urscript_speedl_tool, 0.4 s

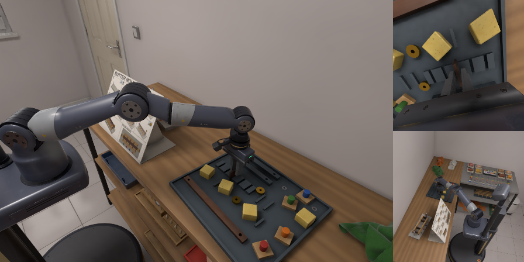R 144 602 612, 0 100 0, -59 0 81, 16. Base. Camera 649, 0 57 82, 100 0 0

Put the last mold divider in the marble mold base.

speedl(in_tool([0.000, 0.000, 0.000, 0.00, 0.00, 0.00]), a=5)
rq_move(255)
set_base([0.000, 0.000, 0.000])
